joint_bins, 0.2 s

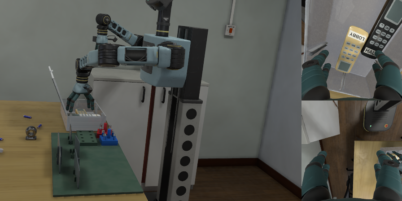R joints 112 109 -83 131 -77 116 114, 273 -420 272, 0 0 -100, 0 100 0, 112, tips 19 -66 131, 19 66 131, -19 66 131, -19 -66 131. L joints 87 -8 -107 74 -88 72 105, 410 -116 47, 1 -2 -100, 92 39 0, 107, tips 19 62 131, 19 -62 131, -19 -62 131, -19 62 131. Torso joints 638. Base. Camera 623 1634 525, -31 -92 -23, -95 29 10

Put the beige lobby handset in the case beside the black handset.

128 128 128 128 128 128 128 255 128 128 128 128 128 128 128 128 128 128 128 128 128 129 128 129 129 128 178 245 128 128 128 128 128 128 128 128 128 128 128 128 128 128 128 128
